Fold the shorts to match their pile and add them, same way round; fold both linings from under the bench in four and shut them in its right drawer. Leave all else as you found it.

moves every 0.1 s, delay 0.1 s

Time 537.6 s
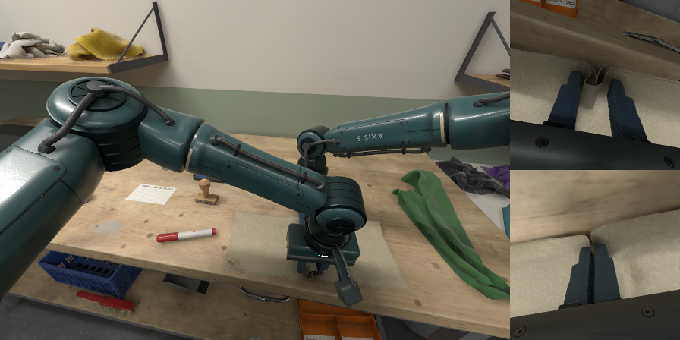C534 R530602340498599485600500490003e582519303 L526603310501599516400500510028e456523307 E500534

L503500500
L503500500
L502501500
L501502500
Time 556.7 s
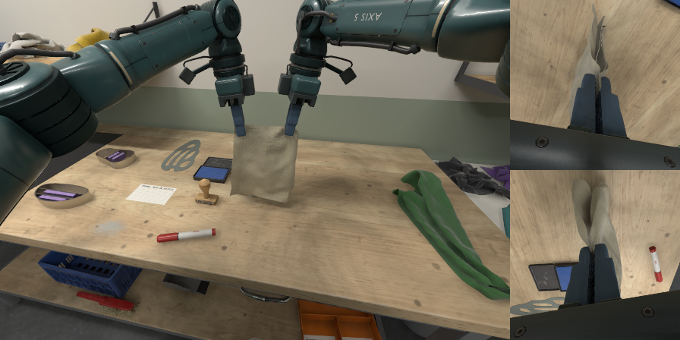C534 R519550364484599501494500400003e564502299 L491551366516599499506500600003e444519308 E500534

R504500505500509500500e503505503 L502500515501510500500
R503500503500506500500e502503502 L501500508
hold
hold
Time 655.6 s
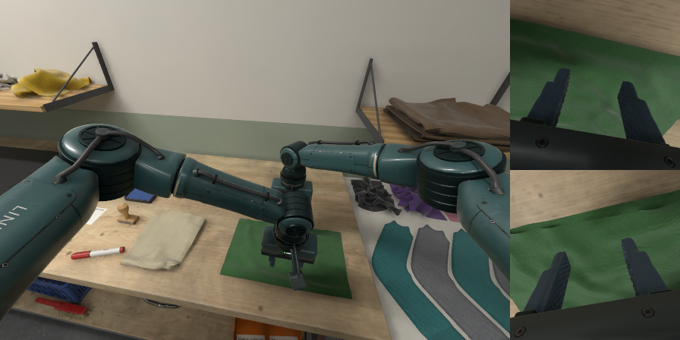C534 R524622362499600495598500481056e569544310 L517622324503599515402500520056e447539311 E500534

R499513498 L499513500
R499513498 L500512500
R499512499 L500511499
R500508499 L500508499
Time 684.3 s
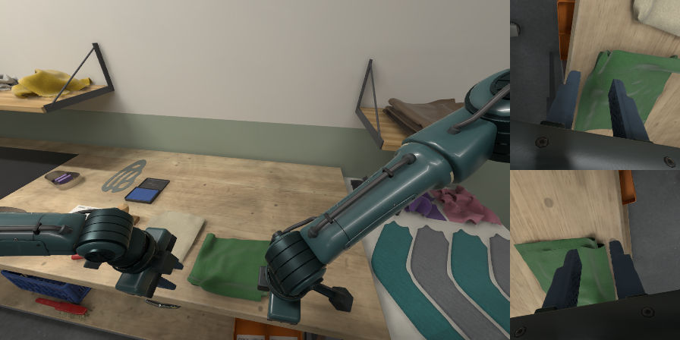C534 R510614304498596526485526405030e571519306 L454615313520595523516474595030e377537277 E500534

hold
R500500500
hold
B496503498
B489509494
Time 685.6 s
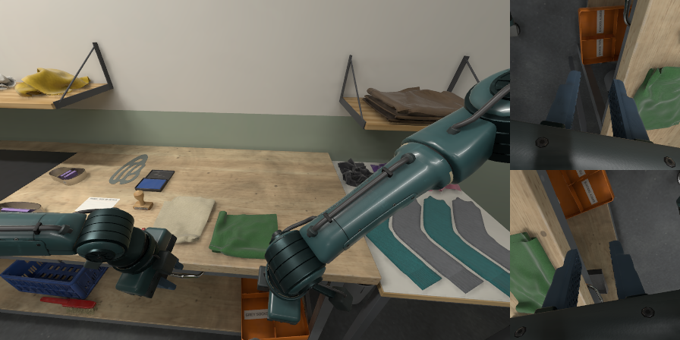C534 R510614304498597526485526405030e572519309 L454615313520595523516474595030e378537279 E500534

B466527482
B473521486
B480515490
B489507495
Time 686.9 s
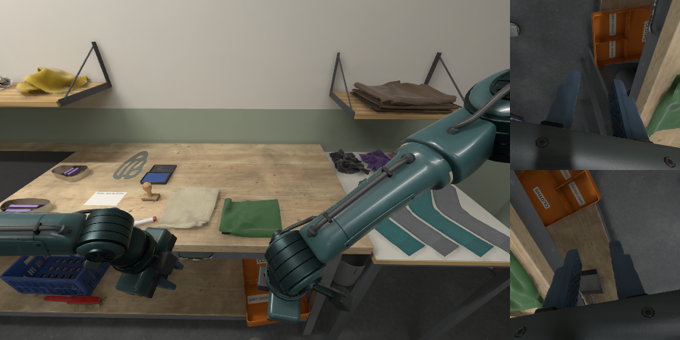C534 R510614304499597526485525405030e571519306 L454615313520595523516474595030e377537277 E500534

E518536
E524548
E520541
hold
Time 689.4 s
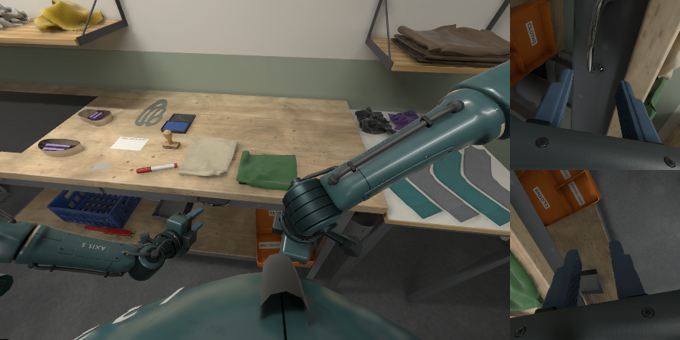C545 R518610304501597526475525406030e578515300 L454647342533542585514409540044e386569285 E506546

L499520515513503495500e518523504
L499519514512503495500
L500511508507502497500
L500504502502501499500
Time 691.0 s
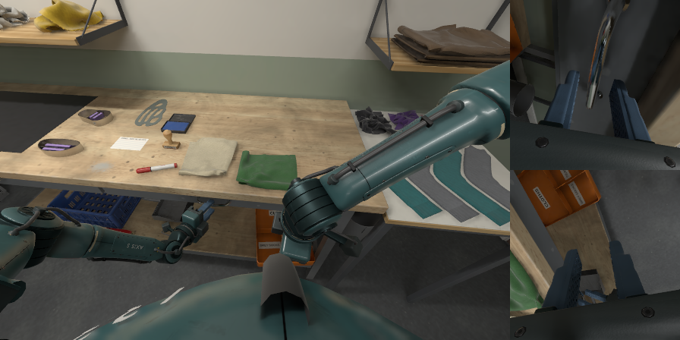C545 R518610304501597526475525406030e578515300 L459658361539526588510403524032e401582291 E506546

L503503508
L504502507
L502501504
L500500502
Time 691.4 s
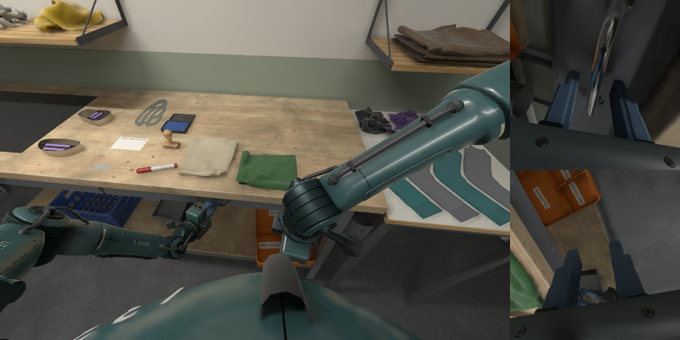C545 R518610304501597526475525406030e578515300 L460659363539526588510403524032e404583292 E506546

hold
L500500500500500501468
hold
hold
hold
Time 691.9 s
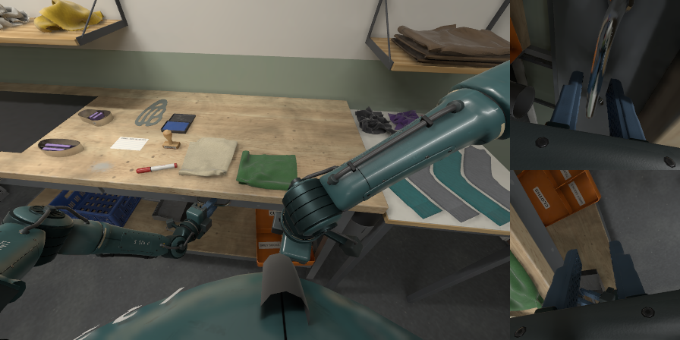C545 R518610304501597526475525406030e578515300 L460659364539526588511403524016e404583292 E506546

hold
hold
hold
hold
L500499501501500501500
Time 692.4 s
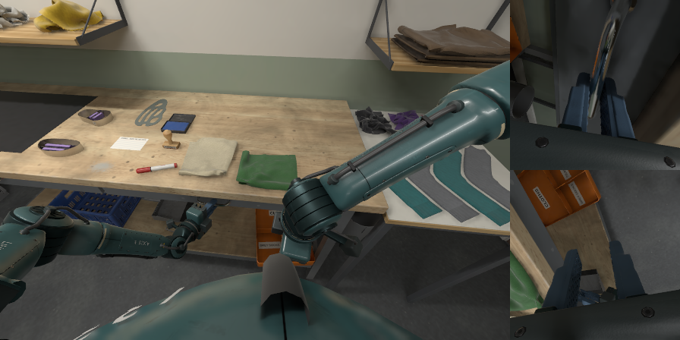C545 R518610304501597526475525406030e578515300 L460659363539526588510403524012e404583292 E506546

L500499500
L500499498
L499499496e499497502
L499499493
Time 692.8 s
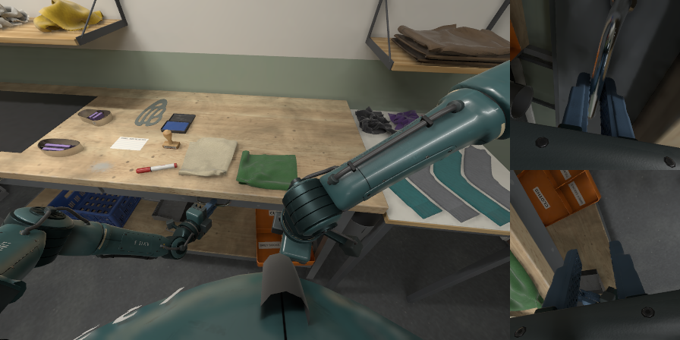C546 R518610304501597526475525406030e578515300 L460659363539526589509403524012e404583292 E506546

L499499490
L498499484
L498499477
L497499472
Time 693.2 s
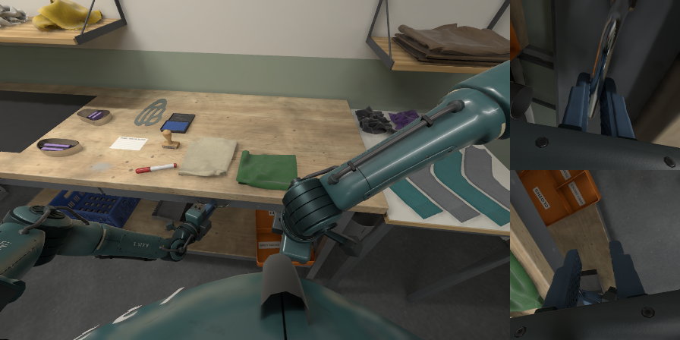C546 R518610304501597526475525406030e578515299 L460659360538525589509403524012e403582290 E506546

L497499471
L497499474
L498499479
L498499481
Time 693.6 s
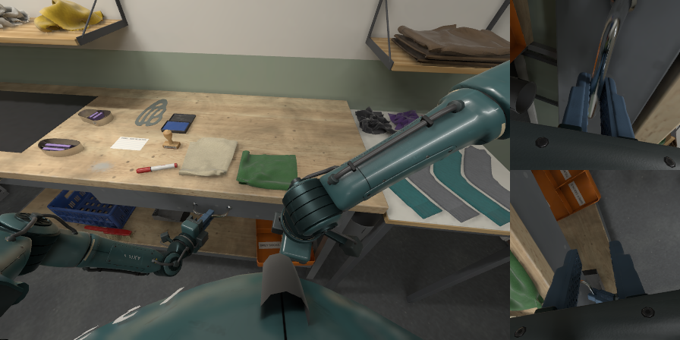C546 R518610304501597526475525406030e578515300 L459659350538526589509403524012e399583288 E506546

L498499481
L498499479e494498496
L498499479
L498499479
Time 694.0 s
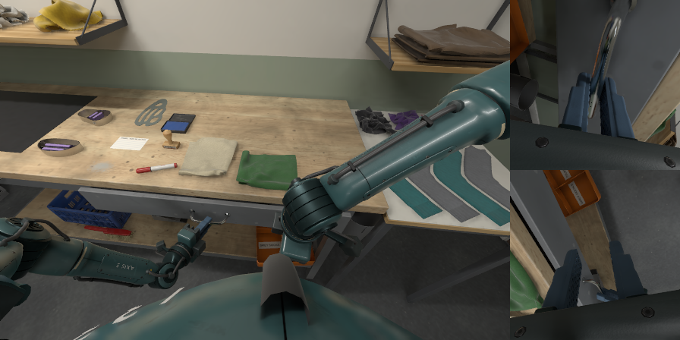C546 R518610304501597526475525406030e578515300 L458659343538526589509403524012e396583285 E506546

L498499480
L498499479
L498499480
L499499486
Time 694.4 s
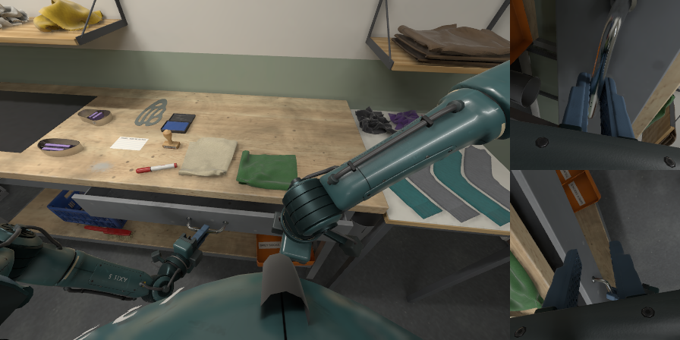C546 R518610304501597526475525406030e578515300 L457659335538526589509403524012e394583283 E506546

hold
hold
hold
L499499491
L498499483
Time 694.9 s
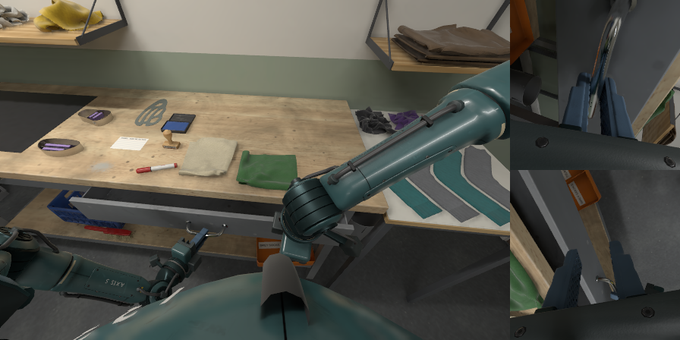C546 R518610304501597526475525406030e578515300 L457659333538525589509403524012e394583282 E506546

L498499477
L498499476e496500496
L498499477
L498499478
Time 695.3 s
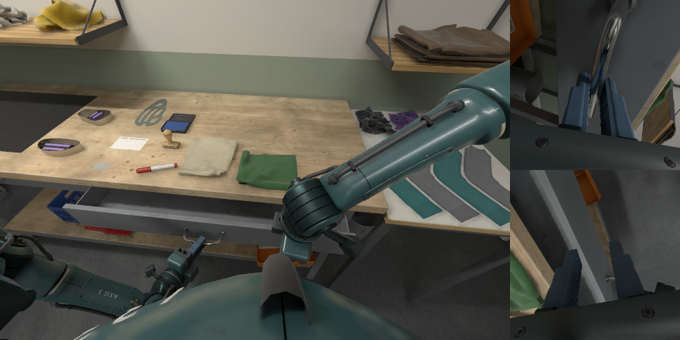C546 R518610304501597526475525406030e578515300 L456659325538525589509403524012e392584280 E506546

L498499479500501501500
L498499478
L498499477
L498499477
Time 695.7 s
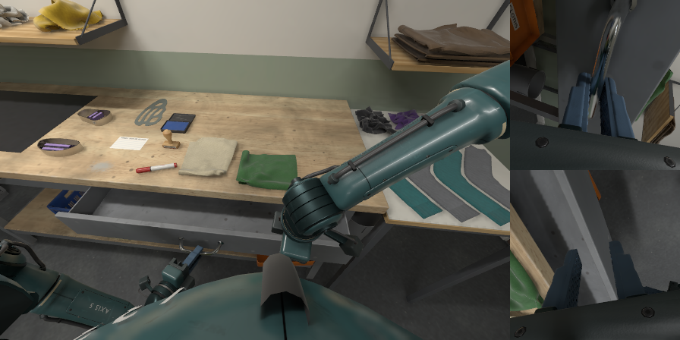C546 R518610304501597526475525406030e578515300 L455659318538526589509403524012e391584277 E506546

L498499478
L498499478
L498499478e499502495
L498499479e500502496
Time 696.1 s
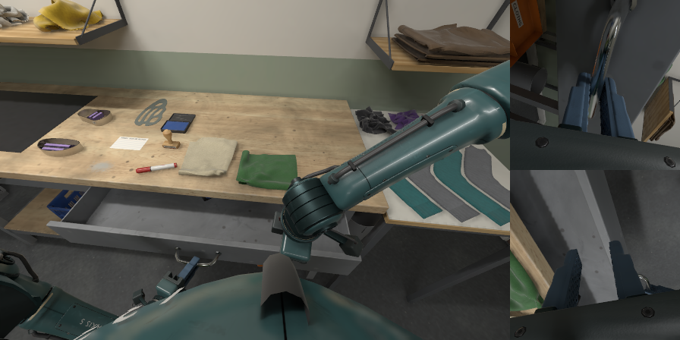C546 R518610304501597526475525406030e578515300 L454659309538526589509403524012e390586274 E506546

L499499486
L500499493
hold
hold
L500499493
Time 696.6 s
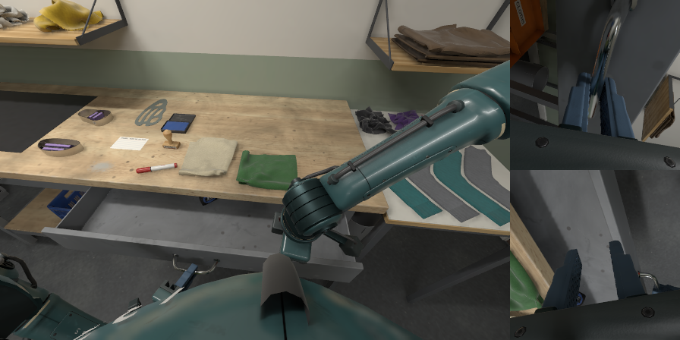C546 R518610304501597526475525406030e578515300 L454659305539526589509403524012e390586273 E506546

L499499488
L499499485
L499499484
L499499484
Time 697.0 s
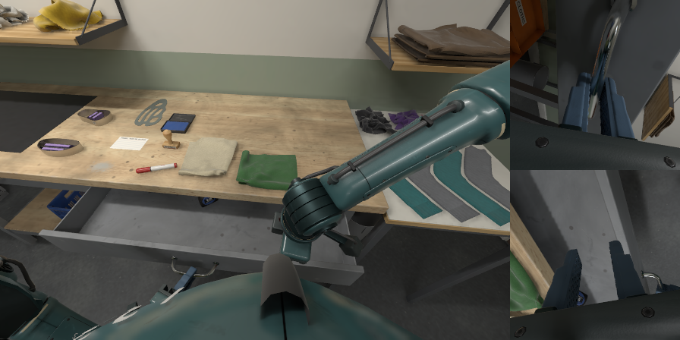C546 R518610304501597526475525406030e578515300 L453659302538525589509403524012e389587271 E506546

L499499484
L499500485e496502489
L499500486e495502488
L500500489
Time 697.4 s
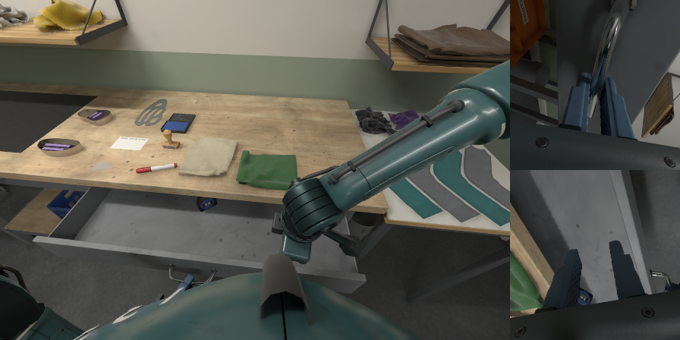C546 R518610304501597526475525406030e578515300 L453659297538525589509403524012e388588268 E506546

hold
hold
hold
L500500493
L500500488
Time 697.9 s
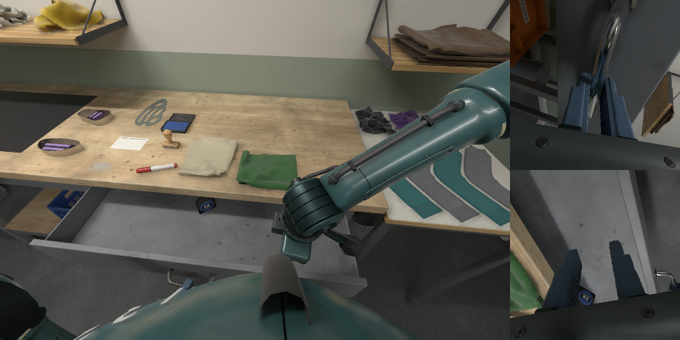C545 R518610304501597526475525406030e578515300 L453659296538525589509403524012e388588267 E506546

L499500485
L499500484
L499500485
L500500486
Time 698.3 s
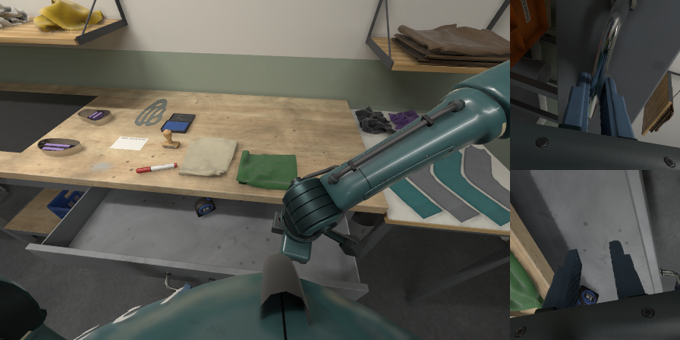C545 R518610304501597526475525406030e578515300 L452659291538525589509403524012e388589265 E506546

L500500486
L500500486
L500500489
hold
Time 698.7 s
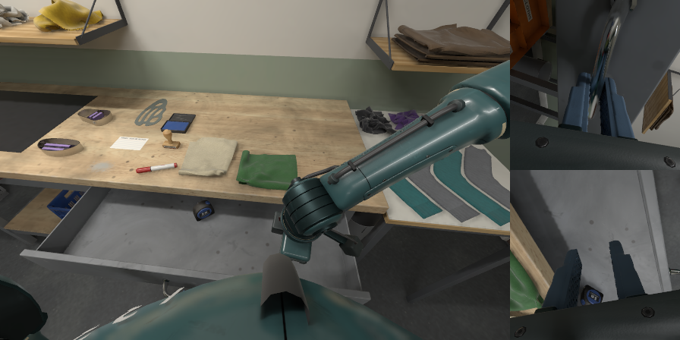C546 R518610304501597526475525406030e578515300 L452659287538525589509403524012e388589263 E506546

hold
hold
B496500500
B485500500
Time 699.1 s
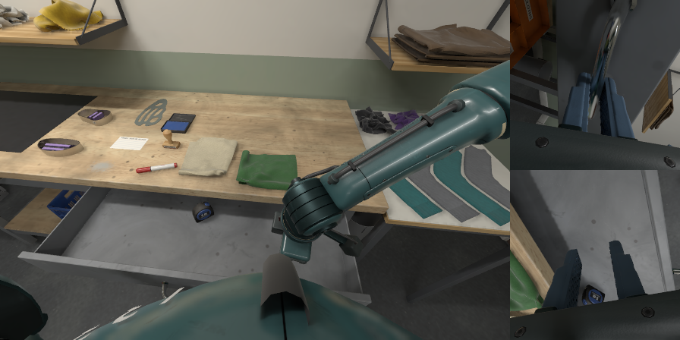C546 R518610304501597526475525406030e578515300 L452659287538525589509403524012e388589263 E506546

B473500500
B470500500
B480500500
hold
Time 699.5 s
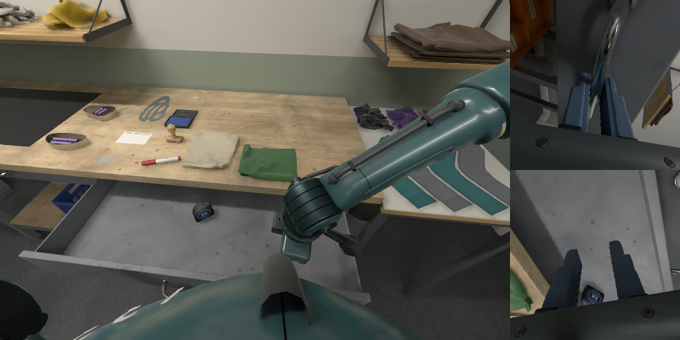C545 R518609304501596526475526407030e578515302 L452659287538525589509403524012e388590265 E506546

hold
hold
hold
hold
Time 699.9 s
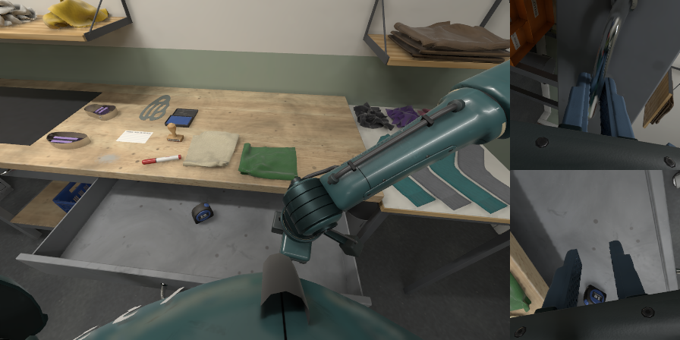C545 R518610304501597526475526406030e578515300 L451659286539526589509403524012e388589263 E506546

hold
hold
L500500500500500500524
hold
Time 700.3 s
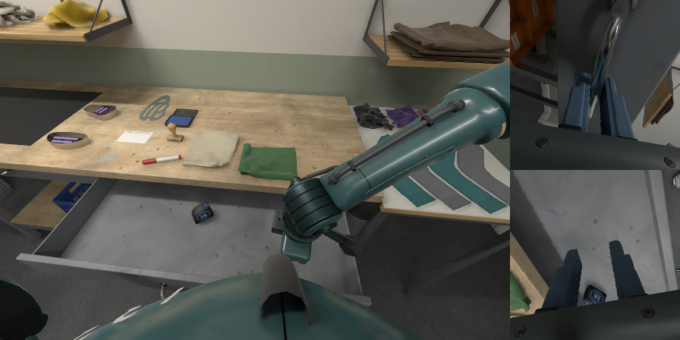C545 R518610304501597526475525406030e578515300 L451659286539525589508403524012e388589263 E506546

hold
hold
hold
hold
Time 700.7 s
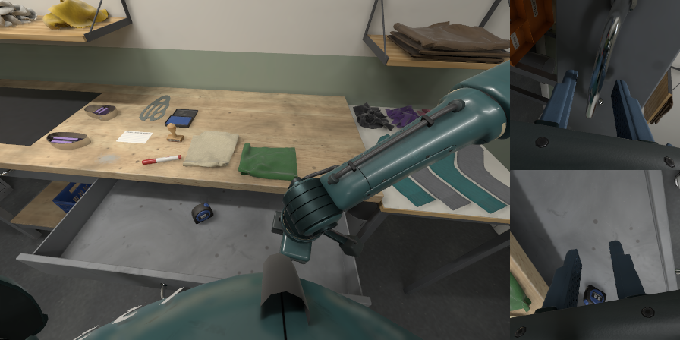C545 R518610304501597526475525406030e578515300 L451659286539526589509403524036e388589263 E506546

L499500497
L497498493
L495496489500500501500
L494496487
L494497487
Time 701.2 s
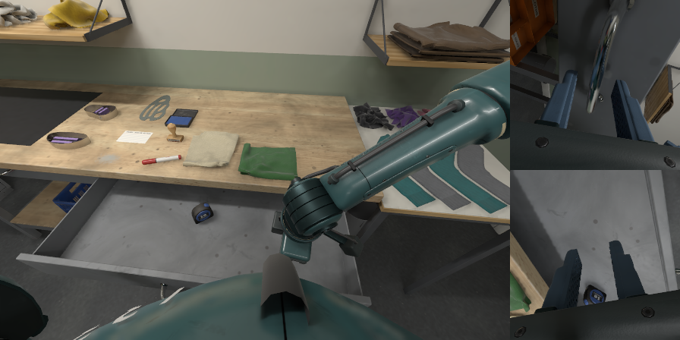C545 R518610304501597526475525406030e578515300 L450658282538526589510403524036e386589261 E506546

L495497488
L496491492499500501500
L497480498496499502500e483482494
L498473504494498503500e479475494
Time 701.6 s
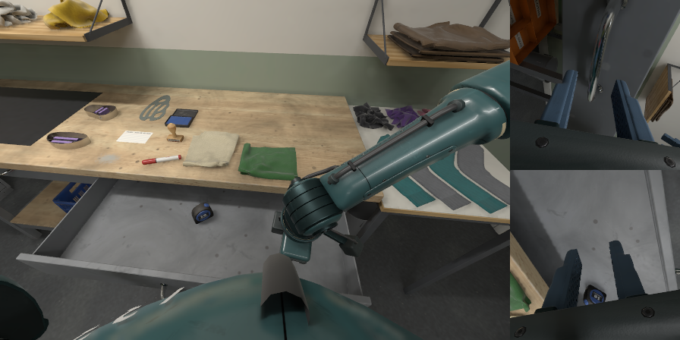C545 R518610304501597526475525406030e578515300 L448655278538528588511404526036e382585259 E506546

L499471505493498503500e481474498
L499471505493498503500
L498471504493498503500
L498471504494498502500
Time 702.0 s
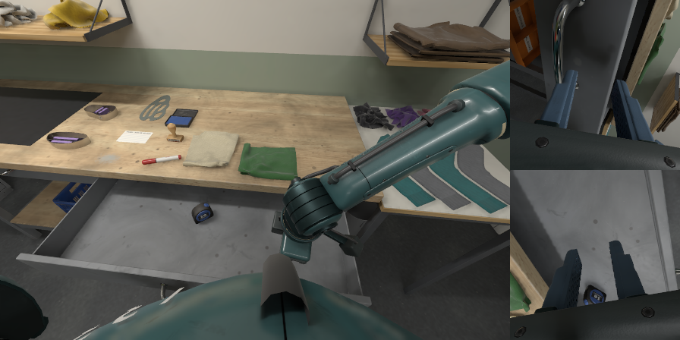C545 R518610304501597526475525406030e578515300 L447642280533539586514408536036e374573258 E506546

L498472504494497502500
L499478504495498502500
L500489502
hold
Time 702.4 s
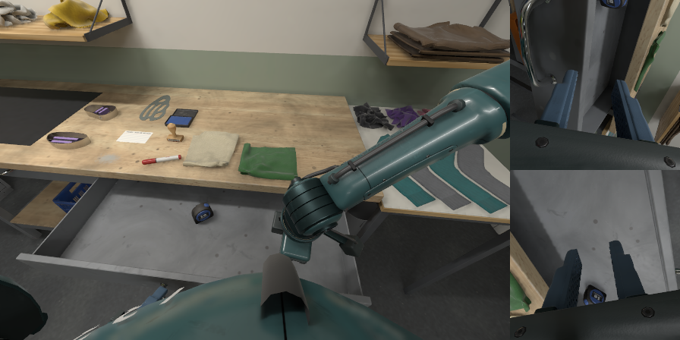C545 R518610304501597526475525406030e578515300 L447631281530547583516412544036e371566256 E506546

hold
hold
hold
L499501500
hold
